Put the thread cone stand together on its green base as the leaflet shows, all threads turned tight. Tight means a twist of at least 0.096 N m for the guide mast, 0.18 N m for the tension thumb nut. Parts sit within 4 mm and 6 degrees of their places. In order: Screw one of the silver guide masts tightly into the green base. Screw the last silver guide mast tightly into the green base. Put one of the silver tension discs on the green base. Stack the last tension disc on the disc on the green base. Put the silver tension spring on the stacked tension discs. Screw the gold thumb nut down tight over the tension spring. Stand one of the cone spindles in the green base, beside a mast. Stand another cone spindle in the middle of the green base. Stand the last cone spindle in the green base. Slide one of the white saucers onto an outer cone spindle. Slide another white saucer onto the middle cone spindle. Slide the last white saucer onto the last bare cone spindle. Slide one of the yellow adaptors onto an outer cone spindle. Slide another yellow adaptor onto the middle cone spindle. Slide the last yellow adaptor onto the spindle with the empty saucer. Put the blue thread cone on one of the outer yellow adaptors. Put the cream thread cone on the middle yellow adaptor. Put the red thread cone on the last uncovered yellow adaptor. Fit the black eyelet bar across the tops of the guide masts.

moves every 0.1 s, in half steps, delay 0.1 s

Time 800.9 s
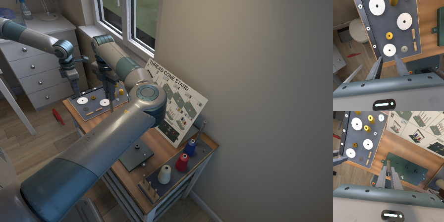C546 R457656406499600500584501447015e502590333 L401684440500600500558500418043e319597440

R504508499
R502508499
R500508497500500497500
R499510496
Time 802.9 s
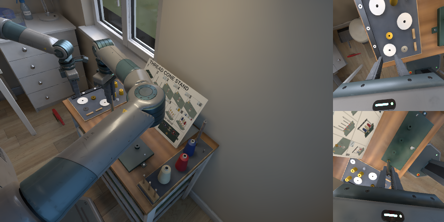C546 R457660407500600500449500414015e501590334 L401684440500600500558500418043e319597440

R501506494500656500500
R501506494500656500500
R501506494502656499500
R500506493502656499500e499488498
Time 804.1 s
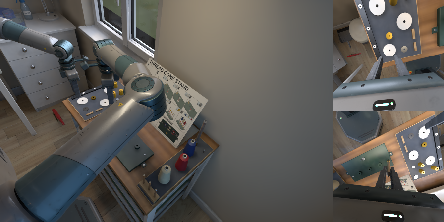C546 R457660407500600500494500600015e501584333 L401684440500600500558500418043e319597440

R498506494500608500500
R499506496500562500500
hold
hold
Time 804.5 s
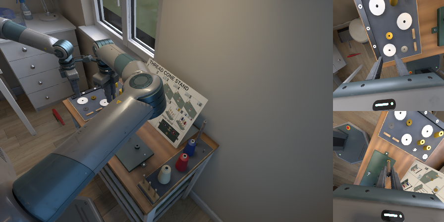C546 R457660407500600500547500588015e500581333 L401684440500600500558500418043e319597440

hold
hold
R500498497
hold
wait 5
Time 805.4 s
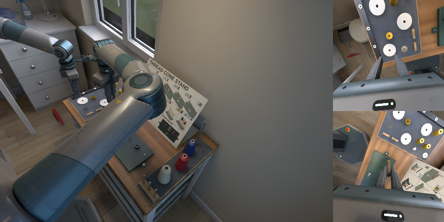C546 R458660407500600500550500587015e500581333 L401684440500600500558500418043e319597440

hold
R499502496500452500510
R498506497502406499500
R498506497502366499500
R498502497502352499500
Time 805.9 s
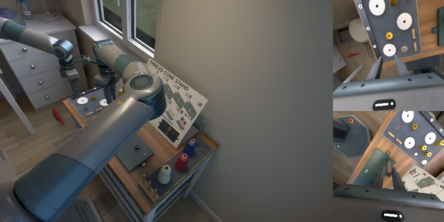C546 R457661407500600500524500597025e500582333 L401684440500600500558500418043e319596440

R499500496500346500500
R499500496500344500500
R500498497500344500500
R499498498500346500500
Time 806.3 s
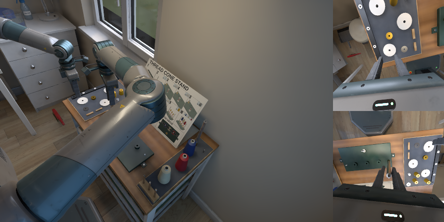C546 R457661407500600500443500582025e501586333 L401684440500600500558500418043e319597440

R500498497502346499500
R500498497502346499500
R500498497502344499500
R500498497500344500500
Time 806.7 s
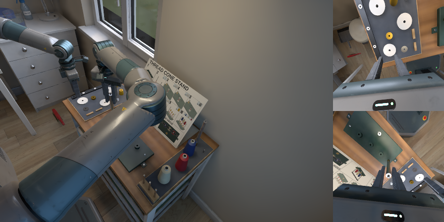C546 R457661407500600501401500512025e502588333 L401684440500600500558500418043e319597440

R500498497499344498500
R499498498499346498500
R498498497500346500500
R498498497500346500500
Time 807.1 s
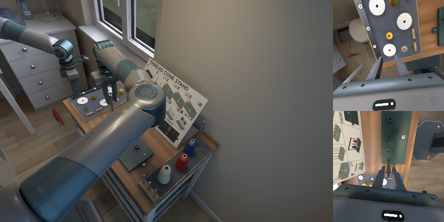C546 R457661407500600500426500433025e502590334 L401684440500600500558500418043e319597440

R499498496500346500500
R500498497500344500500
R500498497500344500500
R500498497500344500500
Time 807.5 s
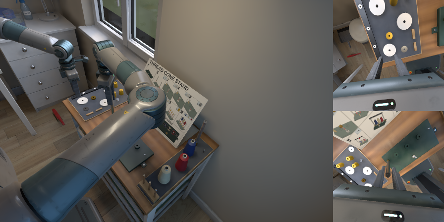C546 R457661407500600500502500400025e502592334 L401684440500600500558500418043e319597440

R499498498502346499500
R500498497502346499500
R499498496502346499500
R499498496499344498500
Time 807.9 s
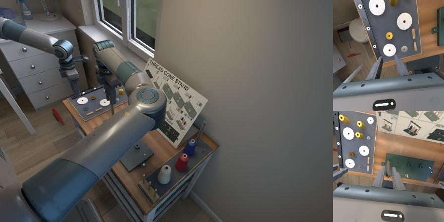C546 R457661407500600501577501436025e502593334 L401684440500600500558500418043e319597440

R500498497499348498500
R499498498499382498500
R500498497500432500475
R500498497500508500500
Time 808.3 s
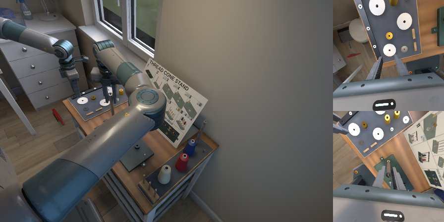C546 R457661407500600500600500501025e502594334 L401684440500600500558500418043e319597440

R500498497500574500500
R500498497500620500500
R500498497500642500500
R500498497500648500500
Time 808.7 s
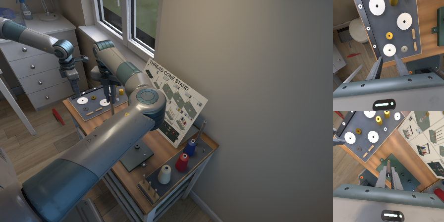C546 R457661407500600500596500471016e502594334 L401684440500600500558500418043e319597440

R500498497500650500500
R500498497500652500500
R500498497500652500500
R500498497500652500500
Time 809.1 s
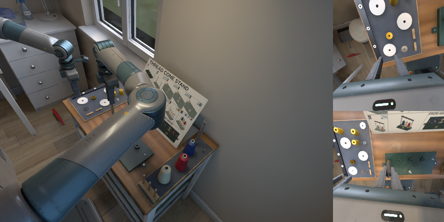C546 R457661407500600500544500410016e502593334 L401684440500600500558500418043e319597440

R500498497500652500500
R501498494500652500500
R501498494500650500500
R501498494500650500500
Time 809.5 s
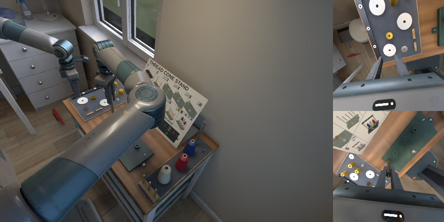C546 R457661407500600500462500407016e502592334 L401684440500600500558500418043e319596440

R501498494500650500500
R501498494500652500500
R501498494500652500500
R501498494500652500500
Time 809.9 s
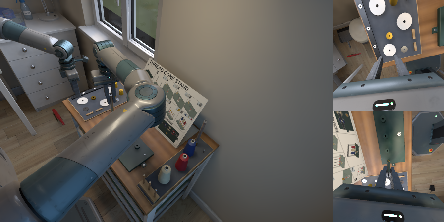C546 R457661407500600500406500465016e502590334 L401684440500600500558500418043e319596440

R501498494500652500500
R498498494500650500500
R498498494500650500500
R498498494500650500500
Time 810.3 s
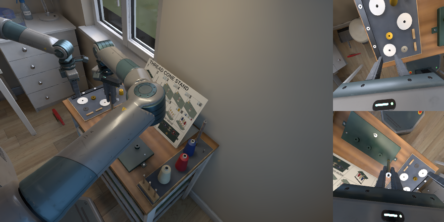C546 R457661407500600500411500546016e501589334 L401684440500600500558500418043e319596440

R498498494500652500500e492480503
R498498494500652500500
R498498494500652500500
R498498494500650500500
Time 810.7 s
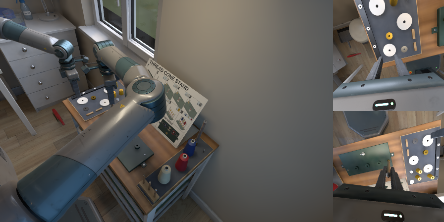C546 R458661407500600500474500597016e501586334 L401684440500600500558500418043e319596440

R499498496500648500500
R499498496500614500500
R498498497500568500500
hold
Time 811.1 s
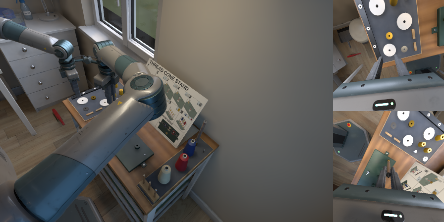C546 R457661407500600500542500591016e500583333 L401684440500600500558500418043e319596440

hold
hold
hold
R499498496500454500510
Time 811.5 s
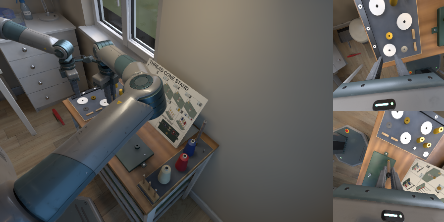C546 R457661407500600500553500585016e500582334 L401684440500600500558500418043e319596440

R499498496500406500500
R499498496500366500500
R500498497502352499500
R500498497500346500500
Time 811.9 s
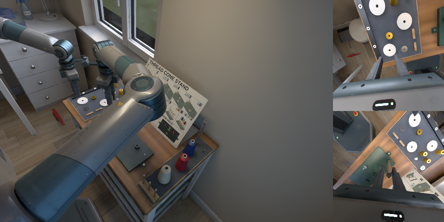C546 R457661407500600500507500600026e500584334 L401684440500600500558500418043e319596440

R500498497500346500500
R499498498500344500500
R499498498500346500500
R500498497502344499500
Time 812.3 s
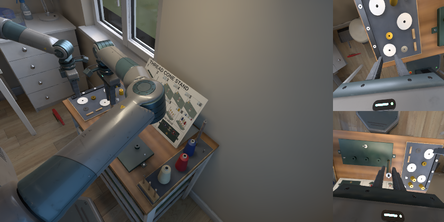C546 R457661407500600500438500578026e501586334 L401684440500600500558500418043e319596440

R500498497502346499500
R500498497500344500500
R499498496500346500500
R500498497500346500500
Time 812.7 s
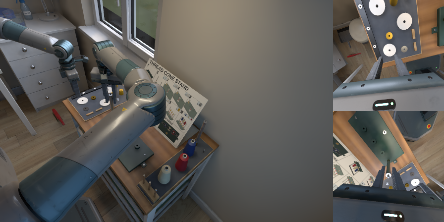C546 R457661407500600500400500504026e501589334 L401684440500600500558500418043e319596440

R500498497500346500500
R500498497500344500500
R499498496500344500500
R499498496500344500500
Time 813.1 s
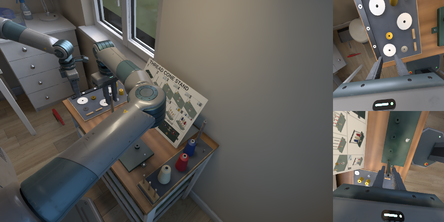C546 R457661407500600500439500421026e502591334 L401684440500600500558500418043e319596440

R500498497500346500500
R499498498502346499500
R499498498502346499500
R498498497502344499500
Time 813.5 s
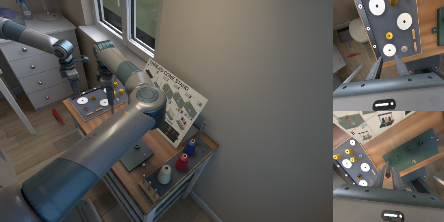C546 R457661407500600500520500402026e502592334 L401684440500600500558500418043e319596440

R499498496499344498500
R500498497499344498500
R500498497499346498500
R500498497500348500500
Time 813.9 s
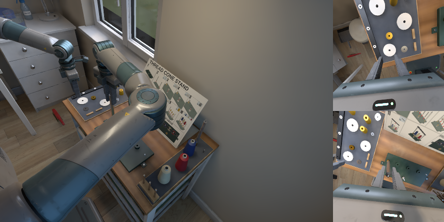C546 R457661407500600500581500442026e502593334 L401684440500600500558500418043e319596440

R500498497500384500500
R500498497500432500475
R500498497502508499500
R499498498502576499500
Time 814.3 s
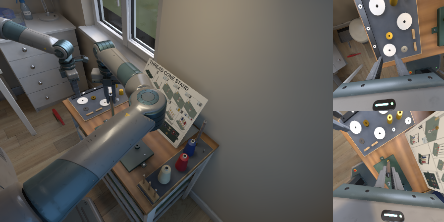C546 R457661407500600500600500508016e502594334 L401684440500600500558500418043e319596440

R500498497500624500500
R500498497500646500500
R500498497500652500500
R500498497500654500500
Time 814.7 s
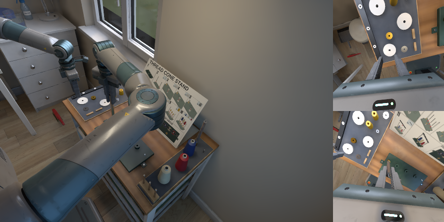C546 R457661407500600500585500448016e502594334 L401684440500600500558500418043e319596440

R500498497500654500500
R500498497500656500500
R500498497500656500500
R502498496500656500500
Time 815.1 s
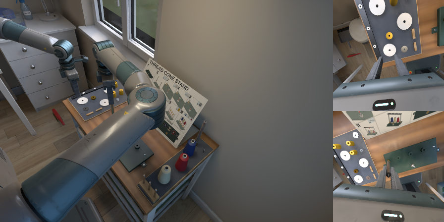C546 R457661407500600500517500402016e502593334 L401684440500600500558500418043e319596440

R502498496500654500500
R502498496500654500500
R501498494500654500500
R501498494500656500500
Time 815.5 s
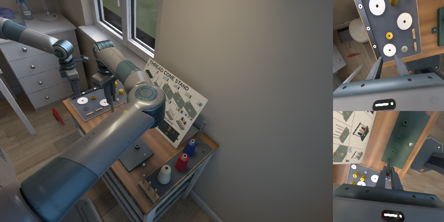C546 R457661407500600500437500422016e502591334 L401684440500600500558500418043e319596440

R501498494500656500500
R501498494500656500500
R501498494500654500500
R501498494500654500500
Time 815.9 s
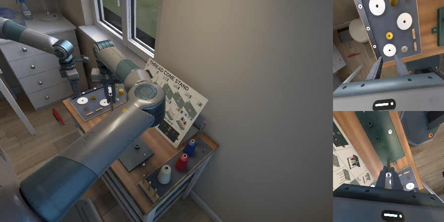C546 R457662407500600500400500496016e501590334 L401684440500600500558500418043e319596440

R500498493500654500500
R498498494500656500500
R498498494500656500500
R498498494500656500500e492480503
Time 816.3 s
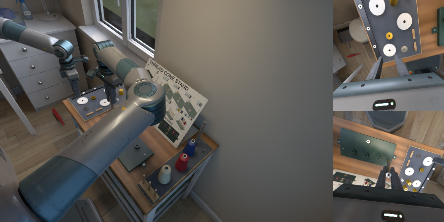C546 R457662407500600500432500573016e501588334 L401684440500600500558500418043e319596440

R498498494500654500500
R499498496500654500500
R499498496500654500500
R499498496500626500500
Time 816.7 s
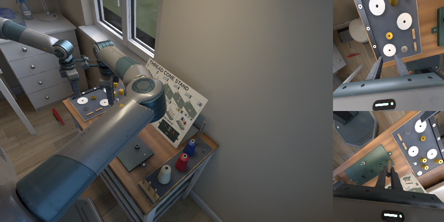C546 R458662407500600500499500600016e501585333 L401684440500600500558500418043e319597440

R499498496500580500500
hold
hold
hold
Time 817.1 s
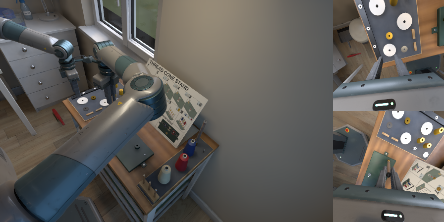C546 R457662407500600500552500585016e500583333 L401684440500600500558500418043e319597440

hold
R498498497500452500510
R498498497500406500500
R498498497500366500500
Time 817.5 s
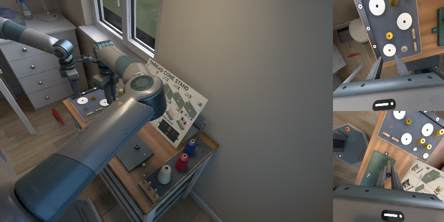C546 R457662407500600500543500590026e500583333 L401684440500600500558500418043e319597440

R500498497502352499500
R500498497502346499500
R500498497502344499500
R500498497500344500500
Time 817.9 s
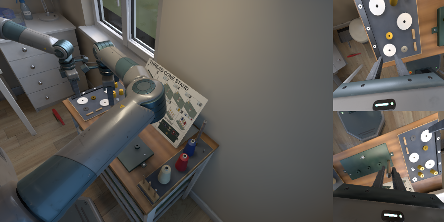C546 R457662407500600500465500594026e501586333 L401684440500600500558500418043e319597440

R500498497500346500500
R500498497500346500500
R499498498502346499500
R499498498502344499500
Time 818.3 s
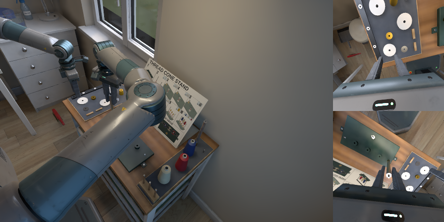C546 R457662407500600500411500545026e501588334 L401684440500600500558500418043e319597440

R500498497502344499500
R500498497500344500500
R499498496500346500500
R499498496500346500500
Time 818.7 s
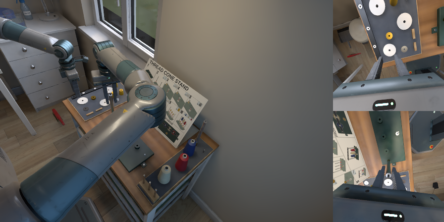C546 R457662407500600501407500462026e502590334 L401684440500600500558500418043e319597440

R498498497502346499500
R500498497500344497500
R500498497500344497500
R500498497499344498500
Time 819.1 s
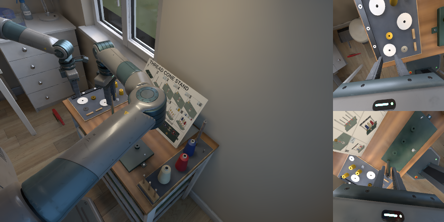C546 R457662407500600501478501402026e502592333 L401684440500600500558500418043e319597440

R499498498500346500500
R499498498500346500500
R500498497500346500500
R499498496499344498500
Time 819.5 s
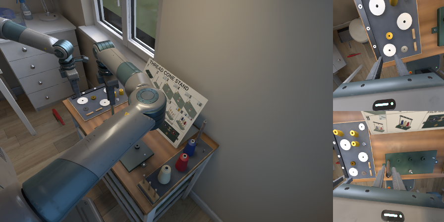C546 R457662407500600501559501419026e502593334 L401684440500600500558500418043e319597440

R499498496499344498500
R498498497499348498500
R500498497500384500500
R500498497500434500475
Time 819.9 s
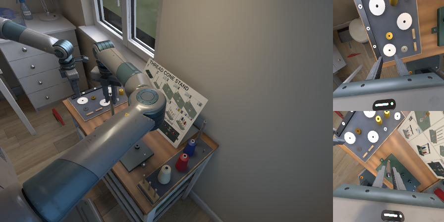C546 R457662407500600500600500491026e502594334 L401684440500600500558500418043e319597440

R500498497502508499500
R500498497502576499500
R500498497502622499500
R500498497500646500500
